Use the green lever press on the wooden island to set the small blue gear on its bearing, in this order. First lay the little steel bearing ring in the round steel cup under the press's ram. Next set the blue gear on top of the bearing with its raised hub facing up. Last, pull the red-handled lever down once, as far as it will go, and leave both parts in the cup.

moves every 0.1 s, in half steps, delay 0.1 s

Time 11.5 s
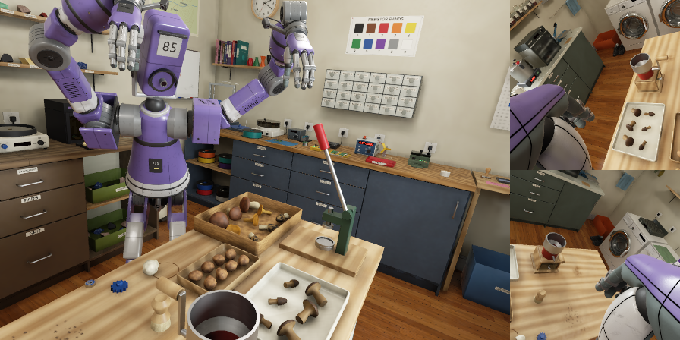C517 R427501433500600500523500403096t515488623i521606624m504606625r487607622e359494466 L525501465500600500477500597096t515512623i521394624m504394625r487393622e517499546

hold
Lm500502500
Li498500500m500519499r500511501
Li496500500m500544485r500542494
Li495500500m502555462r502563467
Lm502541456r503551448
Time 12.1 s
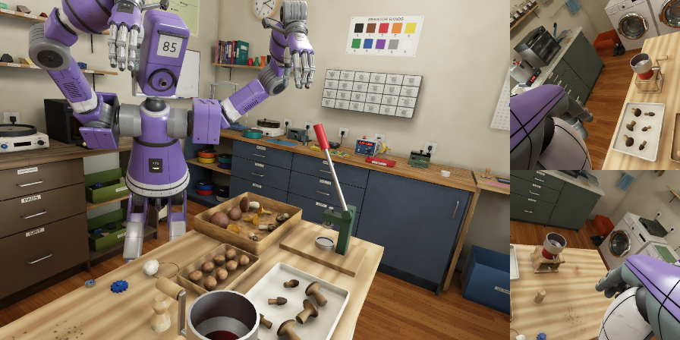C517 R427501433500600500523500403096t515488623i521606624m504606625r487607622e359494466 L525501465500600500477500597086t515512623i518395624m504427618r487422620e517499546

Li498500500m502518469r503524455
Lr501504478
Lm500501493r500501493
Li500501500r500499496
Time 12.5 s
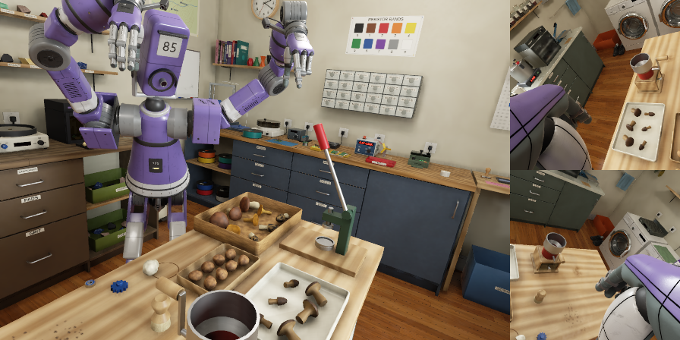C517 R427501433500600500523500403096t515488623i521606624m504606625r487607622e359494466 L525501465500600500477500597072t515512623i516395624m506456579r490460570e517499546

L497512497495502502500t500494501i500506501r500499497
L490532493485508507500t500489501i500511501
L484552490478512510500t500488501i500514498
L478566486472514515500t500489499i499514492
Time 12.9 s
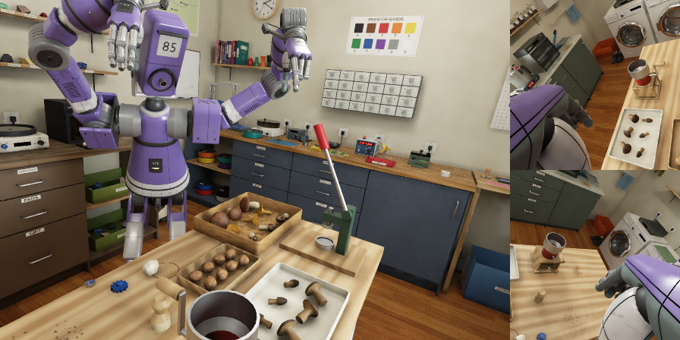C517 R427501433500600500523500403096t515488623i521606624m504606625r487607622e359494466 L524505464497600493480506598059t515504624i516404625m506457575r490460566e519503548

L475572483468516517500t500489494i500514485
L475572483468516517500t500487485i501512485
L476574485470516516500t500489484i501510491
L475576483468518517500t501492488i501505497
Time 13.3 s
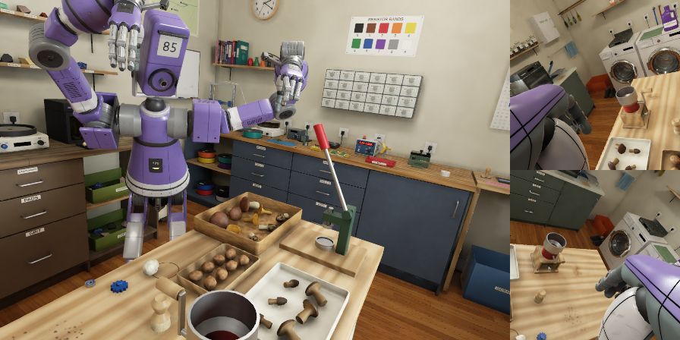C517 R427501433500600500523500403096t515488623i521606624m504606625r487607622e359494466 L518520459484595473489526596033t516488615i516423609m506457575r490460566e529523555

L475576483468518517500i500503500
L475576483468516517500t500497498i500503499
L469580479468518517500t500495500i500503500
L464586474470520516500t500496499i501504498m500500499r500500499
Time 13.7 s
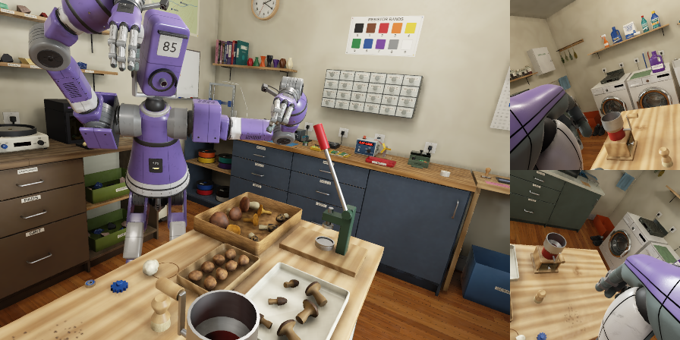C517 R427501433500600500523500403096t515488623i521606624m504606625r487607622e359494466 L511536455469583454497547588025t516482606i517428608m506457575r490460566e533549557

L460588470472518517500t500498500i500501500r500501500
L456590465476518515500i500502500e480580500
L449592460481520515500t501496499i501505499m500500498r500500498e483562492
L444586455486518513500t501500500i500499500m500500501r500499500e487548477
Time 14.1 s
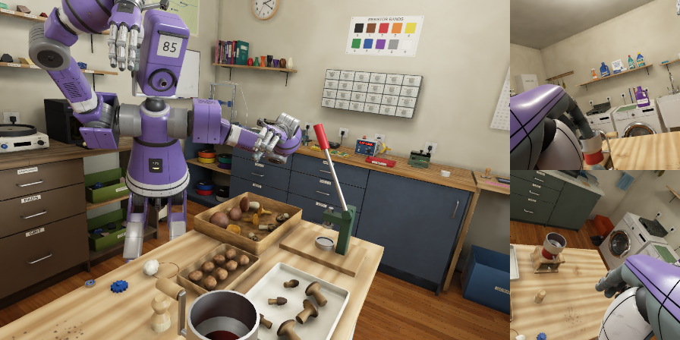C517 R427501433500600500523500403096t515488623i521606624m504606625r487607622e359494466 L502554448453569446502563578020t516479606i517430607m506457574r490460566e530571558

L440582450493516510500t501499500m500500501e490542463
L437576447500516504500t500501501r500500501
L431570445508516503500
L428566443513514501500
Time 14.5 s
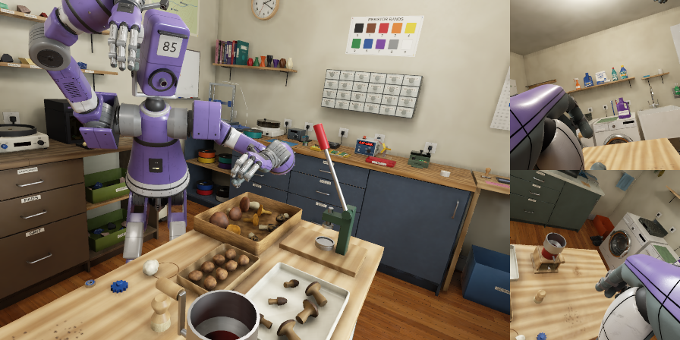C517 R427501433500600500523500403096t515488623i521606624m504606625r487607622e359494466 L488571438442564450508566575019t517477606i517429607m506457574r490459566e527580551

L426560439520512495500
L423556436525512493500
L425550435527510492500
L425550435529508491500
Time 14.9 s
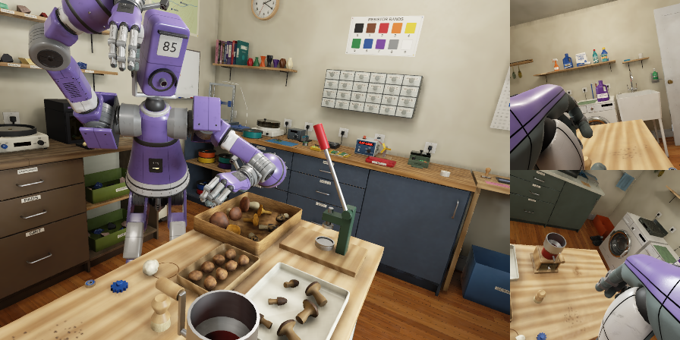C517 R427501433500600500523500403096t515488623i521606624m504606625r487607622e359494466 L471583426440572466517554583020t517477607i517429607m506457574r490460566e524584533

L422552434529510491500
L424552433529510491500
L424552433529508491500
L422550434529508491500
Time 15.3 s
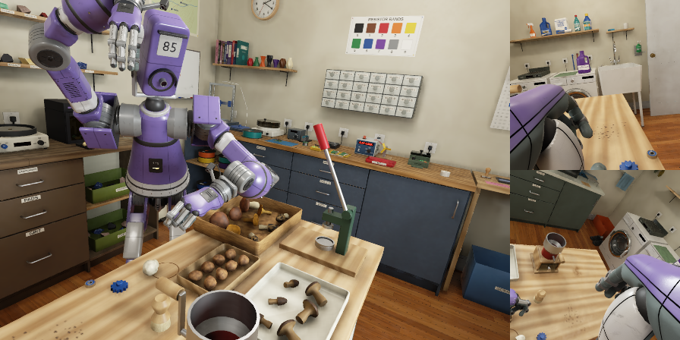C517 R427501433500600500523500403096t515488623i521606624m504606625r487607622e359494466 L455595413442580486527535590020t517477607i517429607m506457574r490460566e515587511

L421552437529510491500
L418554440527510492500
L417558448525508491500
L417558456523508492500
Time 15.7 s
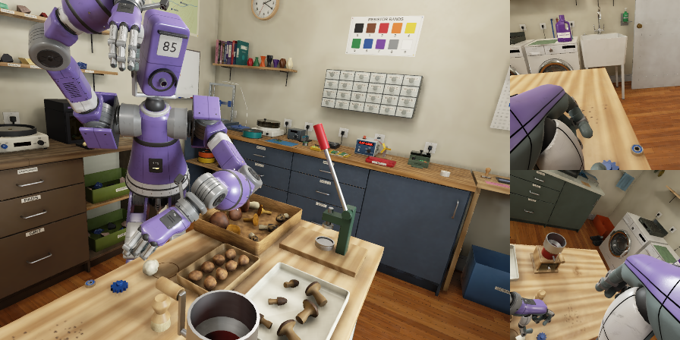C517 R427501433500600500523500403096t515488623i521606624m504606625r487607622e359494466 L437606402447584507536514592020t517477607i517429607m506457574r490460566e499586491

L423552467519506494500
L440540474515504495500
L465526485509502496500
L488508492
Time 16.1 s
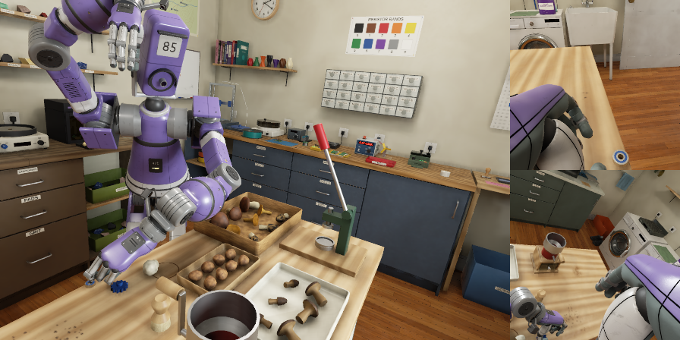C517 R427501433500600500523500403096t515488623i521606624m504606625r487607622e359494466 L423616396451585521540500591020t517477607i517429607m506457574r490460566e481582479

L499502498
hold
L500500500
L488508503
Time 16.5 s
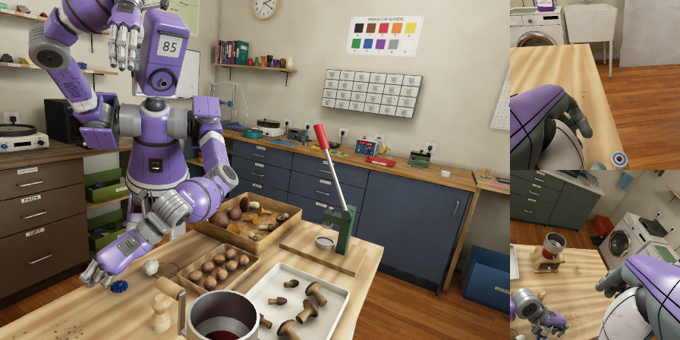C517 R427501433500600500523500403096t515488623i521606624m504606625r487607622e359494466 L422617396452585522540500592020t517477607i517429607m506457574r490460566e479582477

L469522510
L457534513
L459540512
L471538509
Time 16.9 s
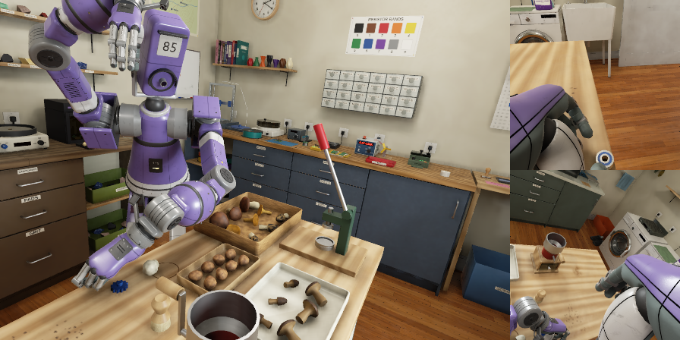C517 R427501433500600500523500403096t515488623i521606624m504606625r487607622e359494466 L416622398452585521540500592020t517477607i517429607m506457574r490460566e477584478

L486534504
L498522501
hold
hold
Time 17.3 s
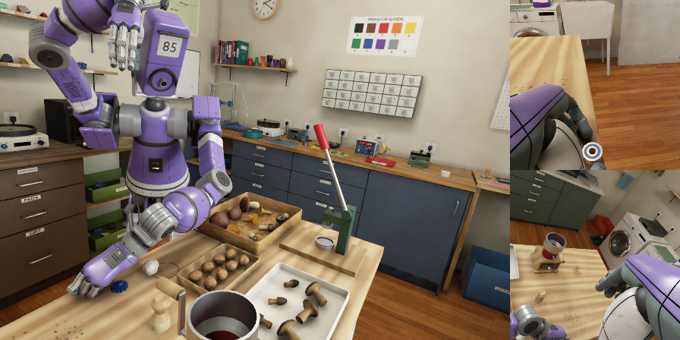C517 R427501433500600500523500403096t515488623i521606624m504606625r487607622e359494466 L413627398451585521540500592019t517477606i517429607m506457574r490460566e474587479

Lt499500500
L500504500
Lt500495500i500504500
L503504501
Li501504500
Li500504500
Li500504500
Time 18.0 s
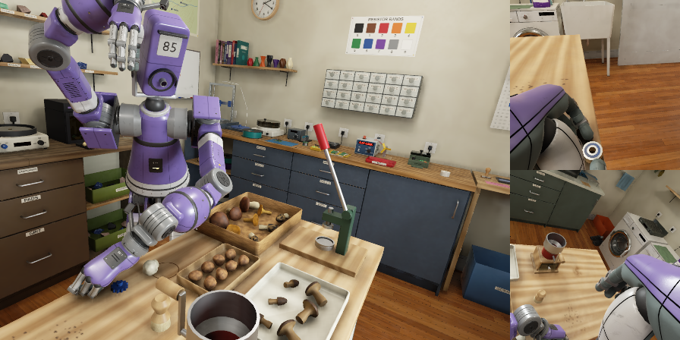C517 R427501433500600500523500403096t515488623i521606624m504606625r487607622e359494466 L413627399452585521540500592014t518473606i517432607m506457574r490460566e474587479

Lt499498500i500504500
Lt499497500i500504500
Lt499496500i500504500
Li501504500
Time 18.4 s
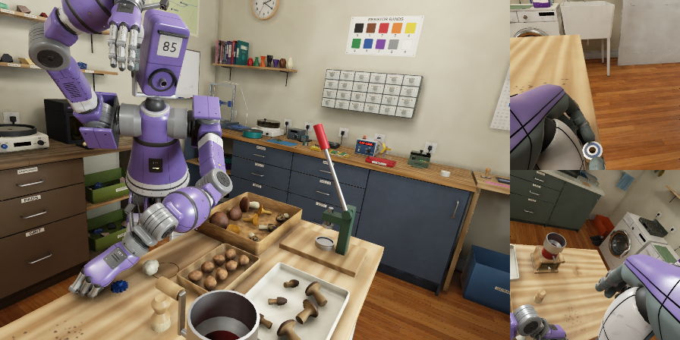C517 R427501433500600500523500403096t515488623i521606624m504606625r487607622e359494466 L413627399452585521540500592010t518471606i518437607m506457574r490460566e474587479

Lt500501500i500501500
Lt500498499i501502499m500500499r500500499
Lt500495498i501505497m500500497r500500497
Lt500494498
Lt500493497i501507497m500500497r500500497
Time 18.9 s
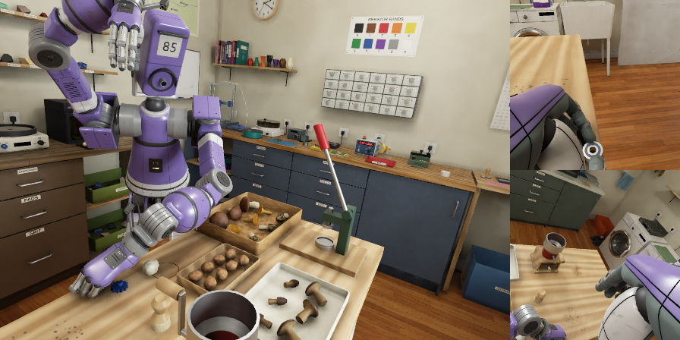C517 R427501433500600500523500403096t515488623i521606624m504606625r487607622e359494466 L413627399452585521540500592007t518470606i518438607m506457572r490460564e474587479

Lm500500497r500500497
L503486501m500500497
L504458500500498500500m500500497r500500497e521484497
L517430508498492501500t500495498i501507497m500500497e546482504
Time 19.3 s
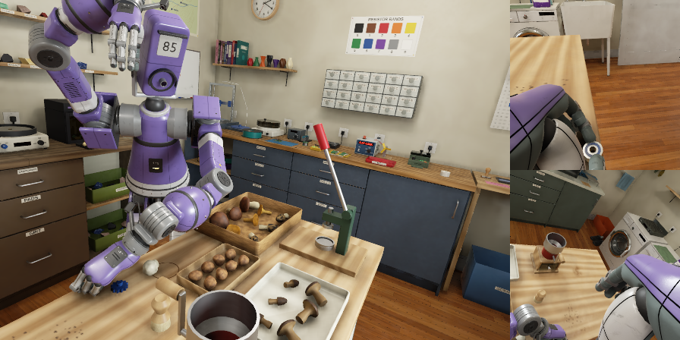C517 R427501433500600500523500403096t515488623i521606624m504606625r487607622e359494466 L413625399452585521540500592007t518469606i518438608m506457569r490460561e474587479

L535414519501486502500t499497499i500505498m500500497r500499497
L553418529501480502500t499498499
L567424531500476500500t500497498m500499498
L579442534500474500500t500496498i501506498r500499499
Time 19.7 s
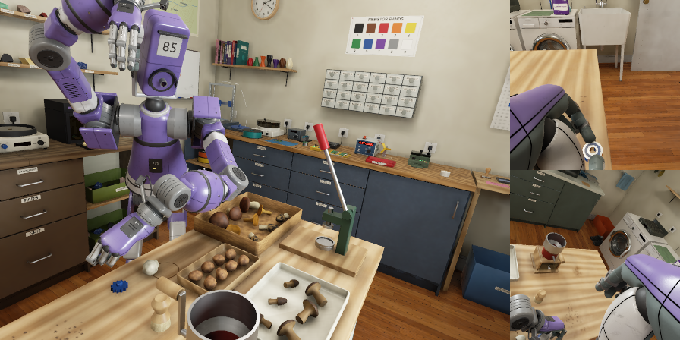C517 R427501433500600500523500403096t515488623i521606624m504606625r487607622e359494466 L422608402449585515529501596007t518469607i518438608m506456565r490459558e487584482

L591456536501474502500i501506497m500499498
L595472536501476502500t500495498i501507497r500499499
L600478536501478502500t500494497i501508496
L602482535501478502500e566488564
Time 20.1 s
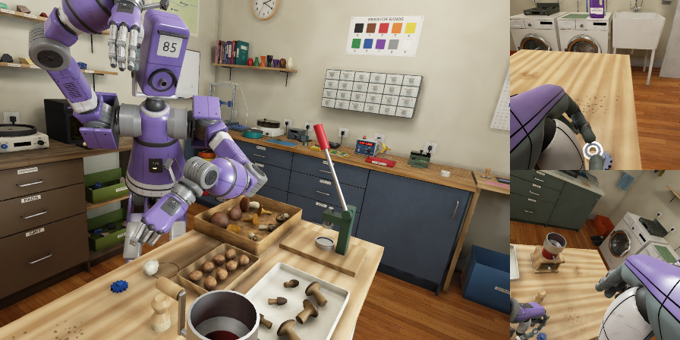C517 R427501433500600500523500403096t515488623i521606624m504606625r487607622e359494466 L441600409447584504510501599008t518469607i518438608m506455563r490458557e503583492

L603480534500476500500r500499499
L602482537500476500500t500496498i501506498
L600484542500474500500t500498498i501504498r499500500
L597488544501470502500m500500501r500501501
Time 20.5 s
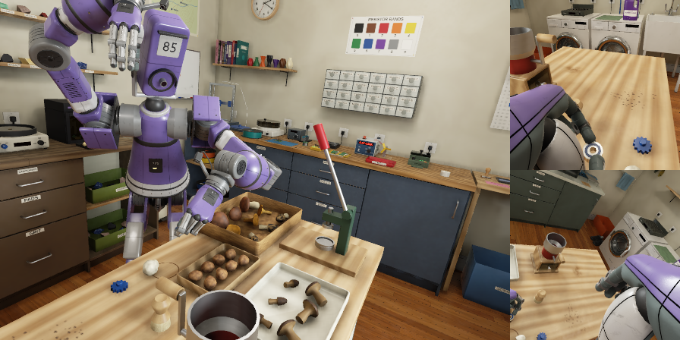C517 R427501433500600500523500403096t515488623i521606624m504606625r487607622e359494466 L463596416446584495492501600008t518469607i518438608m506455563r490457556e516581506

L596492547501468502500t500498499m500500502r500501502
L595496549500466500500
L588498550500464500500r500500502
L585500552500462500500
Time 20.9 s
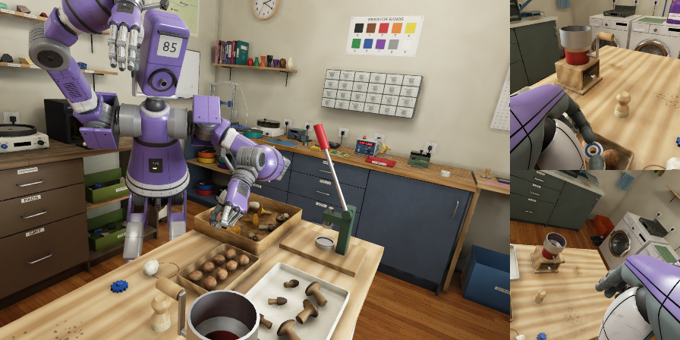C517 R427501433500600500523500403096t515488623i521606624m504606625r487607622e359494466 L483594425449584481469502595008t518469607i518438608m506455565r490458557e526577523

L579502552498462501500m500500501e527452584
L571506551499462503500
L567508551501462502500
L564508550500462500500
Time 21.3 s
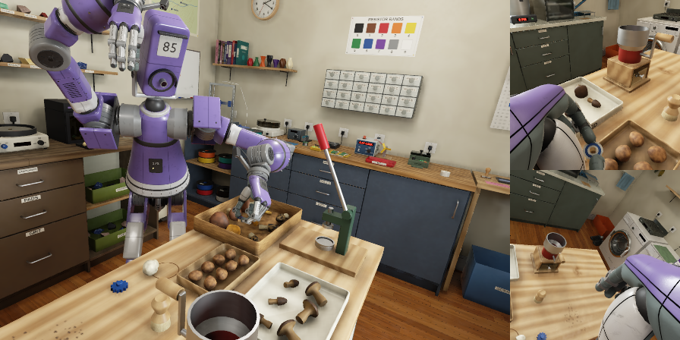C517 R427501433500600500523500403096t515488623i521606624m504606625r487607622e359494466 L500595435455583467444502583008t518469607i518438608m506455566r490458559e532568541

L560510550500464500500
L555512548501464502500
L552512547501462502500
L552512547498462501500
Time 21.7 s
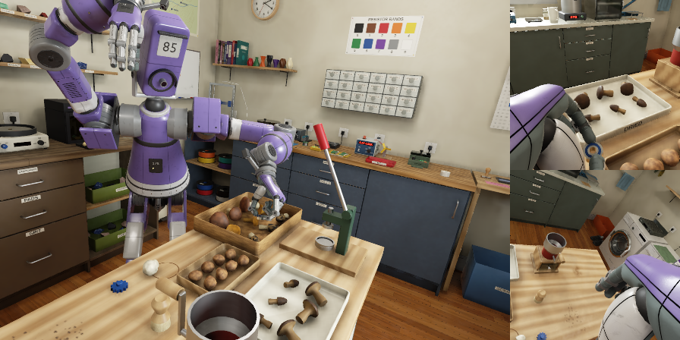C517 R427501433500600500523500403096t515488623i521606624m504606625r487607622e359494466 L513597445465583456424502565008t518469607i518438608m506455566r490458559e534554553

L554512550498462501500
L554512550501462502500
L553514549501462502500
L553514549500460500500
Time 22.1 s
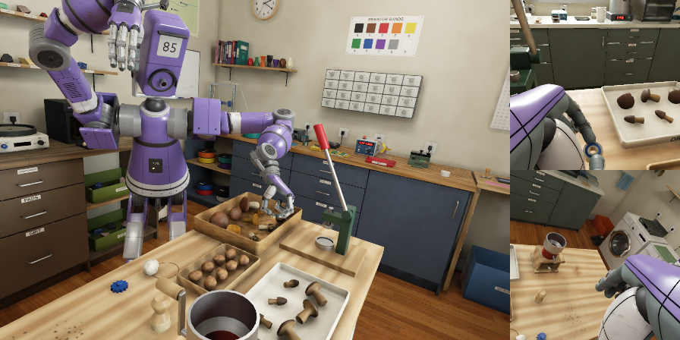C517 R427501433500600500523500403096t515488623i521606624m504606625r487607622e359494466 L524599455477582448409501542008t518469607i518438608m506455566r490458559e532540559

L553514549500460500500
L552512547499462503500
L554514546499462503500
L553520540500462500500
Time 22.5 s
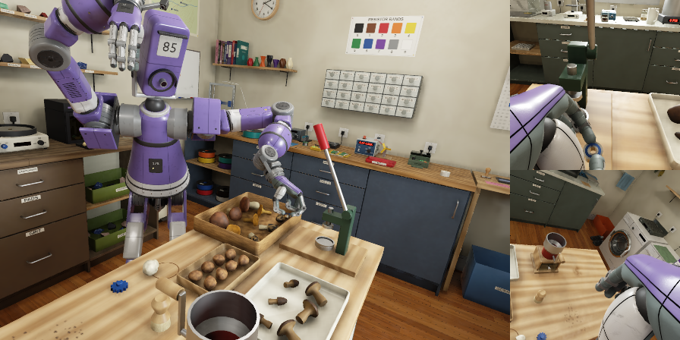C517 R427501433500600500523500403096t515488623i521606624m504606625r487607622e359494466 L536602465492581443401500514008t518469607i518438608m506455566r490458559e531533562

L556526532500464500500
L559536524500464500500
L562546516500462500500
L552546509501468502500
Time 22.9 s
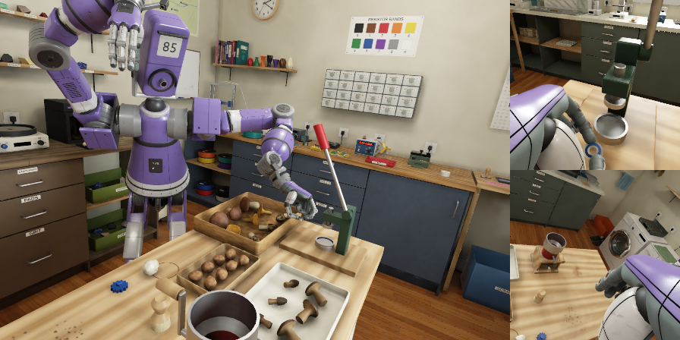C517 R427501433500600500523500403096t515488623i521606624m504606625r487607622e359494466 L549608471507581442401500488008t518469607i518438608m506455566r490458559e531536562

L542536505501476502500
L528522503500484500500
hold
L502502499
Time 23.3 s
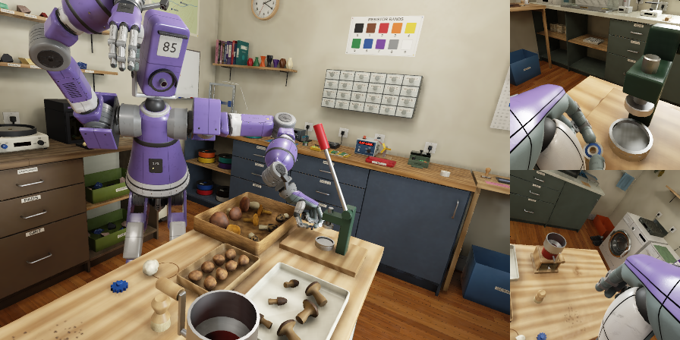C517 R427501433500600500523500403096t515488623i521606624m504606625r487607622e359494466 L557615472516581444404499472008t518469607i518438608m506455566r490458559e533544559

hold
hold
L507500490
L519502474
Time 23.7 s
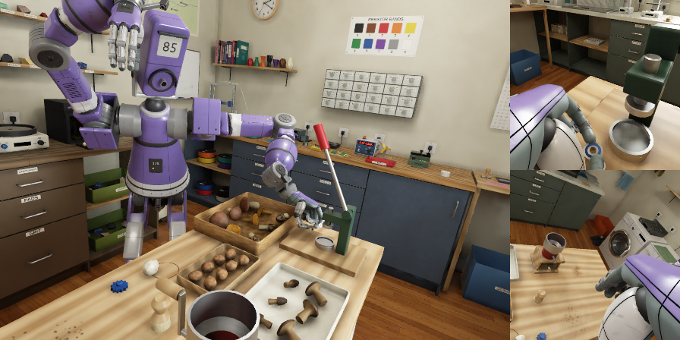C517 R427501433500600500523500403096t515488623i521606624m504606625r487607622e359494466 L557615471516581444404499472008t518469607i518438608m506455566r490458559e533545558

L529506458
L533506452502500499500
L531506457
L527510463t500497498
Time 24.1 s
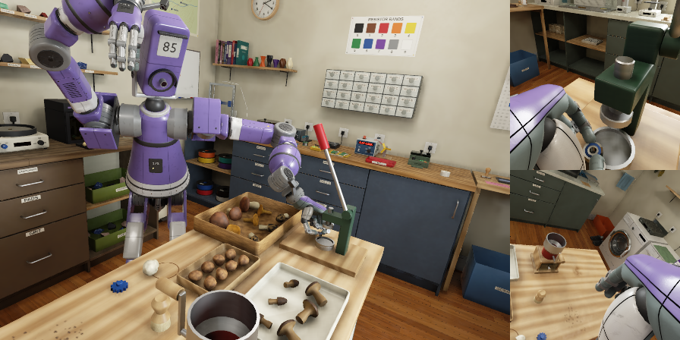C517 R427501433500600500523500403096t515488623i521606624m504606625r487607622e359494466 L563616463516582445404500472008t518469607i518438608m506455566r490458559e533554555

L519512474499500498500t499498498m500500499r500500499
L509516487
L504512498
Lt500498499m500501501r500500501
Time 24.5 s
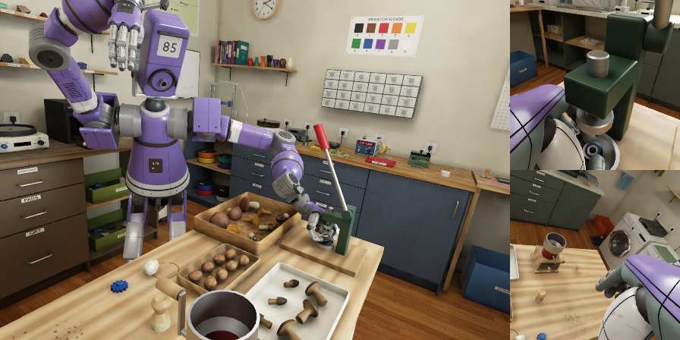C517 R427501433500600500523500403096t515488623i521606624m504606625r487607622e359494466 L567619458516582445404500472008t518469606i518438608m506455565r490458558e533561551

hold
L498504501t500497499i501505498m501500500r500501500
Lm500499498r500500499
Lt499498499i500503499m500500499
L498502501t499500500i499500500m499501501r500499500
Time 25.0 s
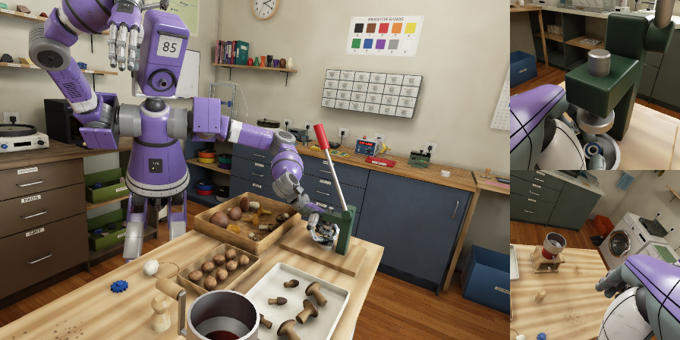C517 R427501433500600500523500403096t515488623i521606624m504606625r487607622e359494466 L567619459516582445404500472007t519469606i518438608m507456565r490458558e533561551

Lt500501500i500499500r500500501
Lt500502500i500498500m500500501
L497496503t500503500i500497500
L493484510t499505501i499496500
